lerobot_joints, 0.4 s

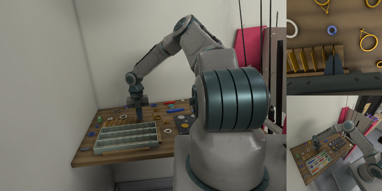R joints -93 -70 -132 83 -59 55 57, 369 -505 29, 0 0 -100, -98 -19 0, 1. Torso joints 536. Base. Camera 141 342 485, 21 -91 -35, -98 -18 -12
{"j1.pos": -93.1, "j2.pos": -70.3, "j3.pos": -132.0, "j4.pos": 82.6, "j5.pos": -59.3, "j6.pos": 54.6, "j7.pos": 56.9, "grip.pos": 1, "t1.pos": 535.7, "forward.pos": 0.0, "left.pos": 0.0, "turn_left.pos": 0.0}

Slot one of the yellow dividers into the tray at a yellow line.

{"j1.pos": -93.0, "j2.pos": -69.7, "j3.pos": -131.6, "j4.pos": 82.8, "j5.pos": -59.0, "j6.pos": 55.1, "j7.pos": 56.8, "grip.pos": 0, "t1.pos": 535.7, "forward.pos": -0.1, "left.pos": 0.0, "turn_left.pos": 0.0}
